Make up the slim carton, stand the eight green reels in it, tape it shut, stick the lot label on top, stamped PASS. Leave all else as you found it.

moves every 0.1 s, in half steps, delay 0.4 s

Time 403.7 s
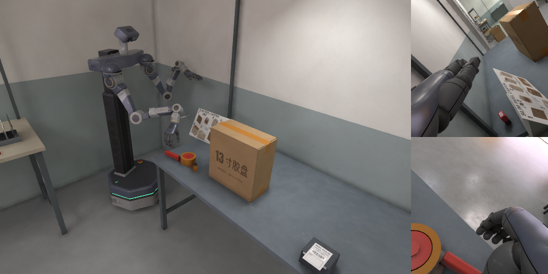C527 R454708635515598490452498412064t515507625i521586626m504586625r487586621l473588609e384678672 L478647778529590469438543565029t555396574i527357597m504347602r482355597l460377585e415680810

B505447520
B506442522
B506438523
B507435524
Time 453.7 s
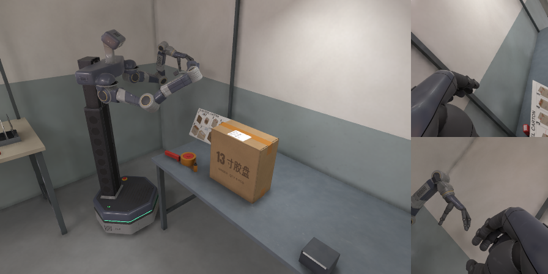C527 R481591655492564576494423564021t515528624i521565626m504564625r488565621l472567609e426620591 L471602743541591490412542521096t515512623i522394624m504394626r487393621l473399604e410635784

B524554477
B522549480
B519541483
B515533486
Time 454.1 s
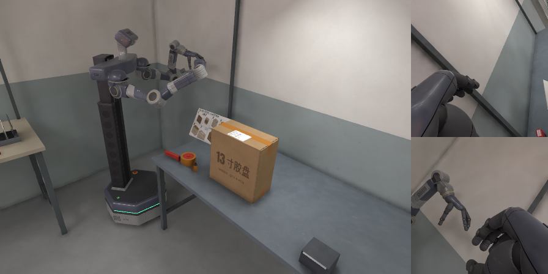C527 R494591671499564577499423564021t515528624i521565626m504564625r488565621l472567609e434620614 L492602759540591486414542529096t515512623i522394624m504394626r487393621l473399604e437635808

B510524489
B506514493
hold
hold
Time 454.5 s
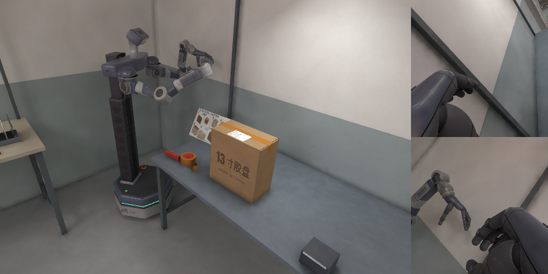C527 R504591681503564577503423564021t515528624i521565626m504564625r488565621l472567609e441620627 L506603770539591484416542533096t515512623i522394624m504394626r487393621l473399604e454635821

hold
hold
hold
hold
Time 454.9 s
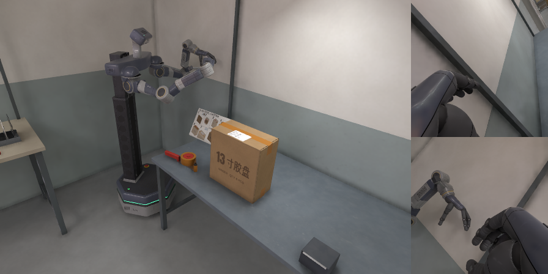C527 R505591682504564577503423564021t515528624i521565626m504564625r488565621l472567609e441620629 L509602770539591484416542534096t515512623i522394624m504394626r487393621l473399604e458635823

hold
hold
hold
hold
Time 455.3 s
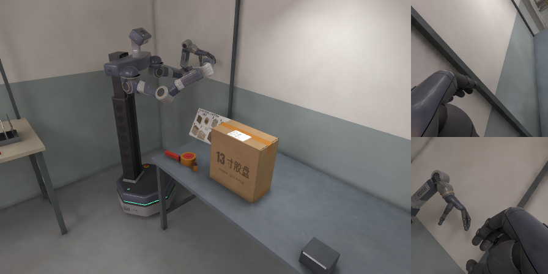C527 R505591682504564577504423564021t515528624i521565626m504564625r488565621l472567609e442620629 L509602770539591484416542534096t515512623i522394624m504394626r487393621l473399604e457635823

R491506491501508502500 L500508496496496502500t500489501i499506501m500506499r500507500l500506503
R483516482499516503500 L502522492489490506500t500483501i499512501m500512499r500513500l500511505
R472532461498530505500 L506542483482482512500i500513501m500512500r500513500l500511504
R461544446500542509500 L509558475475474516500t500487500i500512500m500513500r500513500l500511502
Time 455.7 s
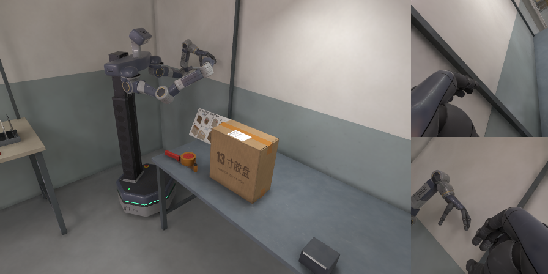C527 R505591682504564577503423564021t515528624i521565626m504564625r488565621l472567609e442620629 L509602770539591484416542534096t515512623i522394624m504394626r487393621l473399604e457635823

R455550438503548510500e402582433 L510570472469468519500t500486500i500512500m500513500r500513500l500512501
R453550439501550511500 L510574472468466520500t500488500i500511500m500512500r500513500l500505500
R452552442500550512500 L512574473468466520500t500494500i500512500m500512500r500511500l500505500
R453552444500550509500 L513576474468466520500t500497500i500505500m500505500r500505500
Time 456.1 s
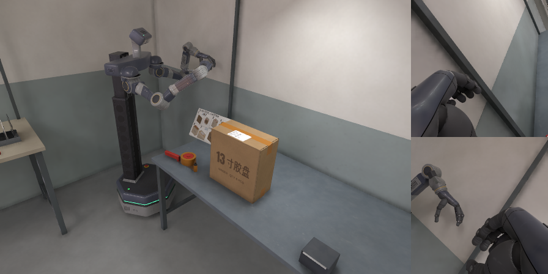C527 R500598675517565574521424562021t515528624i521565626m504564625r488565621l472567609e430633618 L511611767534591477409538517072t515495624i521409626m504407625r487408621l473412609e457642820

R455552443500552509500e391550480 L513576474468468520500t500498500i500505500m500505500r500504500e484556467
R455552443500552512500e390540487 L512576473468468520500i500501500m500501500e480554468
R455552443500550512500e396536498 L511576474468466520500t500491499i500505499m500502500e478552464
R456550444500550512500 L511576474468466520500t500498500i500502500
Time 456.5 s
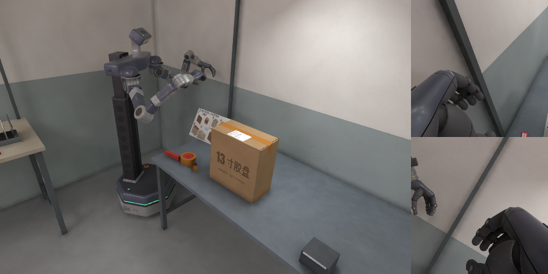C527 R491610660540566564549426547021t515528624i521565626m504564625r488565621l472567609e406649608 L513628760527588462404523485047t515484624i521422626m504422625r487422621l473421609e455656812

R458550445500550512500 L511576474468466520500t500501500i501500500
R463546450499546510500 L511578474469466522500i500498500
R474534464499532507500 L511578474469466522500i500499500
R483520477500520504500 L512578473468468520500
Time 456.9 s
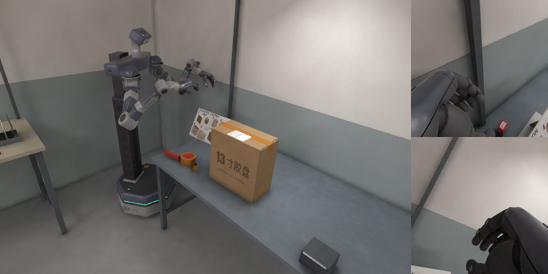C527 R483621647555570545569431523021t515528624i521565626m504564625r488565621l472567609e382657608 L516645753526581447409501458038t515478624i521426625m504424625r487424621l473421609e450668805

R491510491499510503500 L512574475469468519500e467532468
R496502497 L509566479473470517500e470526475
R498498501 L505548484479478512500e480518481
L501530490486486508500
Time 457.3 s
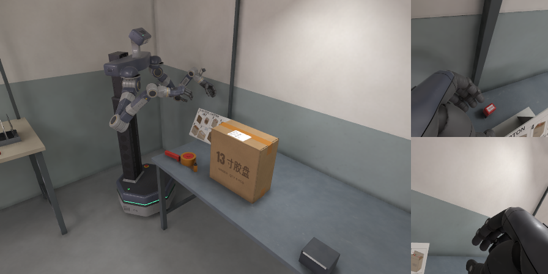C527 R477629638561573529576435503021t515528624i521565626m504564625r488565621l472567609e370663612 L519662747528571435424474440042t515482624i521424625m504424625r487424621l473421609e443678795

L500512496
hold
L499500503500500500500
hold
